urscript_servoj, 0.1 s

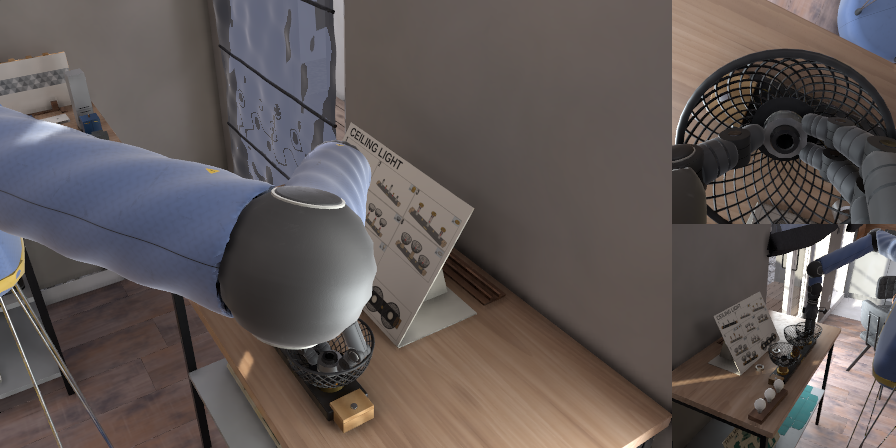R joints 94 64 -115 124 -71 -11 37, 564 -395 82, 1 0 -100, -34 94 0, 33, tips 0 -30 176, 15 25 177, -15 26 178. Torso joints 828. Base. Camera 179 -1085 877, 42 72 -55, 86 -51 -2
servoj([1.6418, 1.1248, -2.0104, 2.1564, -1.2397, -0.1906, 0.6433])
rq_move(200)
set_thumb([0.000, -0.030, 0.176])
set_index([0.015, 0.025, 0.177])
set_middle([-0.015, 0.026, 0.178])
set_torso([0.828])
set_base([0.000, 0.000, 0.0000])

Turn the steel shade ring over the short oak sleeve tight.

servoj([1.6287, 1.1286, -1.9992, 2.1521, -1.2370, -0.1870, 1.0453])
rq_move(225)
set_thumb([0.000, -0.018, 0.173])
set_index([0.015, 0.021, 0.176])
set_middle([-0.015, 0.018, 0.176])
set_torso([0.830])
set_base([0.000, 0.000, 0.0001])
